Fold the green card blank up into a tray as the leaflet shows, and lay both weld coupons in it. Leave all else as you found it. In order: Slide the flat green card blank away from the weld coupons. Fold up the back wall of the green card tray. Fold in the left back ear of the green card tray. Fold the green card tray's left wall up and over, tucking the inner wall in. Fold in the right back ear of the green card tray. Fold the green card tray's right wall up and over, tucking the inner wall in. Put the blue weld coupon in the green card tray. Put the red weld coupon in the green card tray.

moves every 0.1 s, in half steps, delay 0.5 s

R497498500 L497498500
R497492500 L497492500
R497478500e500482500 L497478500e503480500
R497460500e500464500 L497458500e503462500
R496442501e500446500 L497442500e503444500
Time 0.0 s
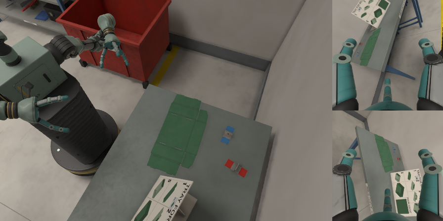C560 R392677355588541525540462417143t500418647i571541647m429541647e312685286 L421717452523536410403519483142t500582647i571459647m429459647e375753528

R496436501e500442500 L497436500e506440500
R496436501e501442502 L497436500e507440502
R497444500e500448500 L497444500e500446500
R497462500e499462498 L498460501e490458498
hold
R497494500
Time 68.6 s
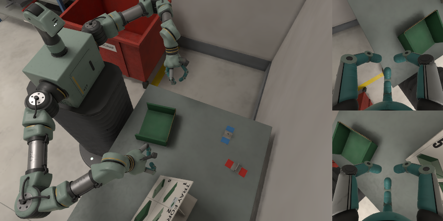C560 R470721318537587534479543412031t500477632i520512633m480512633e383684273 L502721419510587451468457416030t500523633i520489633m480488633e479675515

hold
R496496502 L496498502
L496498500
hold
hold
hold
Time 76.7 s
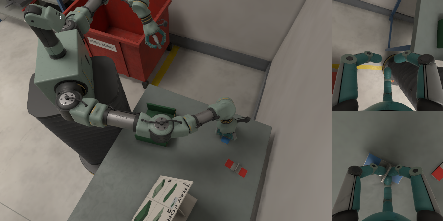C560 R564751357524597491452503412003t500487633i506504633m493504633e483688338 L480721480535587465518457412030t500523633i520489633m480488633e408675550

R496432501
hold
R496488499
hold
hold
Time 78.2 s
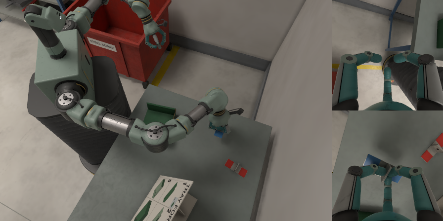C560 R551735359525596490455503411001t500488632i505504632m494504631e479678323 L479721480535587465518457412030t500523633i520489633m480488633e408675550

R372478518498490502500
R372484518498490502500
R373492521497490504500
R374500519499492504500
R382520518500492502500
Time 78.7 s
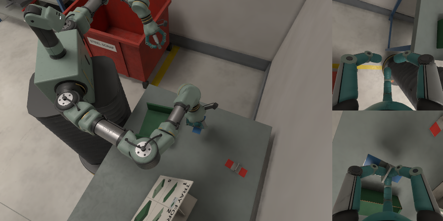C560 R524731363525596492462502407001t500488632i505504632m494504631e471677309 L480721480535587465518457412030t500523633i520489633m480488633e408675550

R394550516500492502500
R419576512
R452588507
R479582503
R494566499
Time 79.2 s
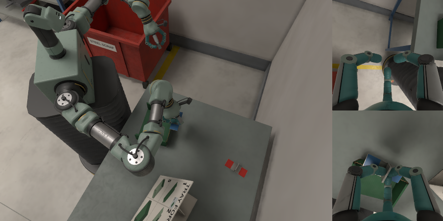C560 R498728367525596492469501405001t500488632i505504632m494504631e466675303 L480721480535587465518457412030t500523633i520489633m480488633e408675550

R498546500
R498530500
R498518500
hold
hold
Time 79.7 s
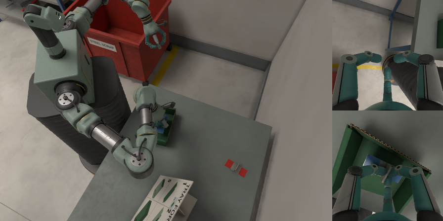C560 R482743369525597493472500404001t500488632i505504632m494504631e466683303 L480721480535587465518457412030t500523633i520489633m480488633e408675550

Rm514491488
hold
hold
Rt500506496i492495494m508495494
R498496500t500500499i499500500m501500500
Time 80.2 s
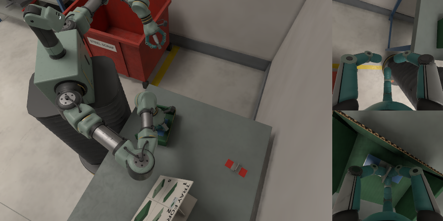C560 R482750369525597493472500404001t500488632i505504632m494504631e466688303 L480721480535587465518457411030t500523633i520489633m480488633e408675550

R498494500t500498500i501501500m499501500
R498490500t500497500i502501500m497501500
R498472500t500496500i503502499m497502499
R498450500t500492500i509505500m492505500
R498420500t500485501i516509500m485509500
R505402497t500489501m486508501
R529402480496498499500
R561416459494496497500t500499500m495502501
R588446441492496497500i502501500
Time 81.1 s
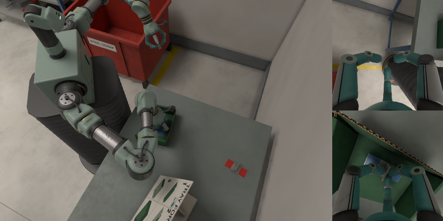C560 R482748369525597493472500404008t500484632i508505632m491506631e466687303 L480721480535587465518457411030t500523633i520489633m480488633e408675550

R604474431493494495500
R610496428493494495500
R613506427493494495500
R613510427491496494500
R610516428491494494500
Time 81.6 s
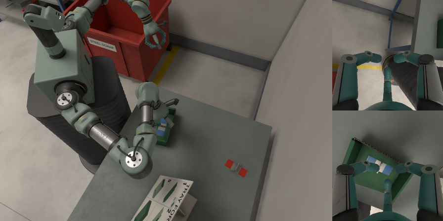C560 R489730365526596492474499403039t500472633i523514632m477514632e465676301 L479721481535587465518457412030t500523633i520489633m480488633e408675550

R610520428491494493500
R610522430491494493500
R610522428491494493500
R610522430491494494500
R610522430493494495500
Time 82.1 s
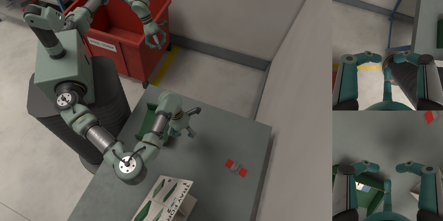C560 R513730350529595487477494403040t500472633i524514632m476514633e460675296 L480721480535587465518457411030t500523633i520489633m480488633e408675550

R608524430493494495500
R610522430491494493500
R608522432491494493500
R605520436491496493500
R599520439493496495500
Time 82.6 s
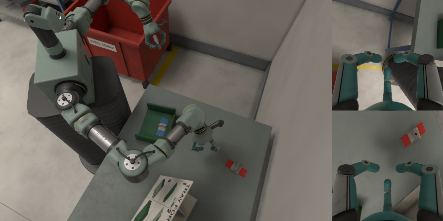C560 R537735335532593483481489402040t500472633i524514632m476514633e463677299 L480721480535587465518457411030t500523633i520489633m480488633e408675550

R574514455495496495500
R541508474
hold
hold
R497496504
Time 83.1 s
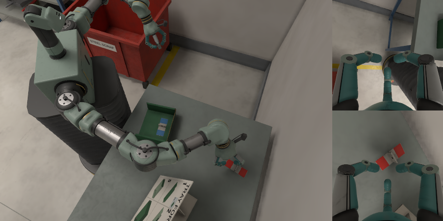C560 R559739321536591480484484402040t500472633i524514632m476514633e471681309 L480721480535587465518457411030t500523633i520489633m480488633e408675550

hold
hold
hold
hold
R491510505t500506500i496497501m504497500
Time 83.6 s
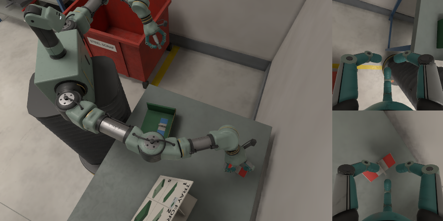C560 R569741315538590478486482403040t500472633i524514632m476514633e476683318 L479721480535587465518457411030t500523633i520489633m480488633e408675550

R489524506500498500500
R489536506i496497500m504497500
R493536503t500503500i495497500m505498500
R496530501t500503500i495497500m505498500
R496522501m505498500
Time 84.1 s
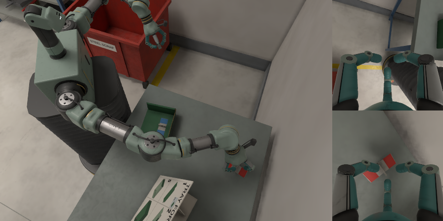C560 R569741315538590478486482403040t500472633i524514632m476514633e476683318 L480721480535587465518457411030t500523633i520489633m480488633e408675550

R496512501t500503500i495497500m505497500
R496506501t500504500i495497500m505497500
R496504499t500504500i495497500m505497500
Rt500505500i495497500m505497500
R498502500t500505499i499500499m505498499
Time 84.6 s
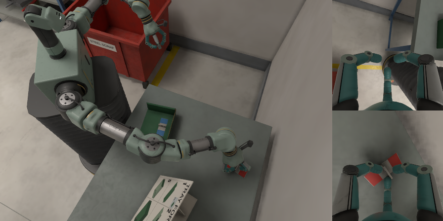C560 R568748316538590479487482402026t500479633i518510633m482510633e476687317 L480721480535587465518457411030t500523633i520489633m480488633e408675550

Rt500505500m505498500
R498500502t500505499m506498499
Rt500505500m505498500
Rt500505500m505498500
Rt500505500i498499499
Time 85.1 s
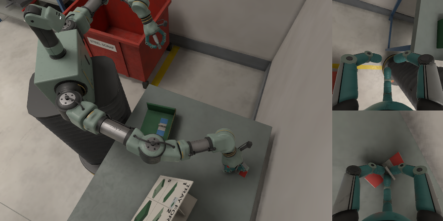C560 R568751316538590479487482402012t500485633i512507634m489505633e476688318 L480721480535587465518457411030t500523633i520489633m480488633e408675550

Rt500503500m502500499
R496494499t500504496i492495494m507497494
R496480499t500508492i486491489m513493488
R496458499t500511490i482489485m517491484
R498430502
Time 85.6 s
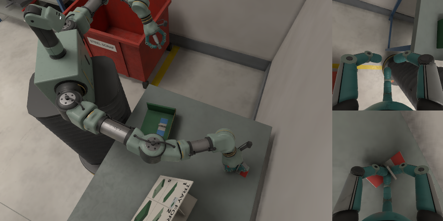C560 R568751316538590479487482402007t500491633i514509634m493503634e476688318 L480721480535587465518457411030t500523633i520489633m480488633e408675550

R496416499i484491488
R496434501t500510492
R496462499
hold
hold
R498496502
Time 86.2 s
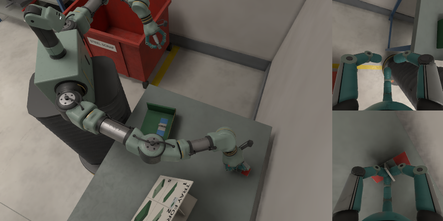C560 R568746316538590479487483402002t500493632i511506631m495502632e475685317 L480721480535587465518457411030t500523633i520489633m480488633e408675550

hold
hold
R496494501
hold
R496494501
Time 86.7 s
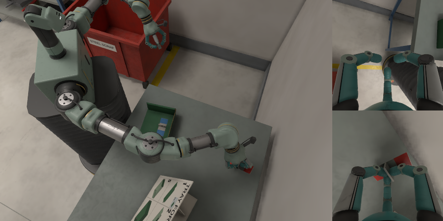C560 R568738316538590479487482402001t500493632i511506631m495502632e475681316 L480721480535587465518457411030t500523633i520489633m480488633e408675550

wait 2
R458490524504512501500
R420484548510526502500
R388478567514538504500
R380476570515542504500
R379478572515542506500
R381480572517542507500
R381480572517542507500
